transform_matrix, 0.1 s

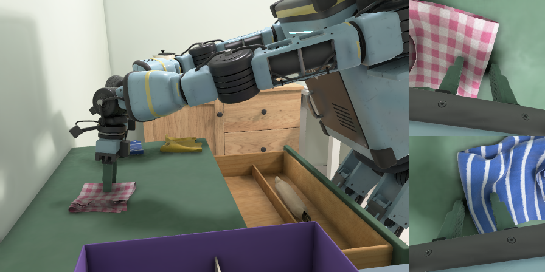R 677 -187 796, 9 -10 -99, 0 -99 10, 40. L 679 79 796, 13 9 -99, -8 -99 -10, 40. Base. Camera 526 922 1153, -10 -95 -28, -99 12 -4
right matrix: 0.996 -0.004 0.088 0.677 0.005 -0.995 -0.103 -0.187 0.088 0.103 -0.991 0.796; gripper: 0.040
left matrix: 0.988 -0.082 0.130 0.679 -0.094 -0.991 0.090 0.079 0.122 -0.101 -0.987 0.796; gripper: 0.040
base: 0.000 0.000 0.000

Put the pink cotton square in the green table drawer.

right matrix: 0.996 -0.004 0.088 0.677 0.007 -0.993 -0.120 -0.190 0.088 0.120 -0.989 0.794; gripper: 0.029
left matrix: 0.988 -0.082 0.130 0.680 -0.096 -0.990 0.107 0.082 0.120 -0.119 -0.986 0.794; gripper: 0.029
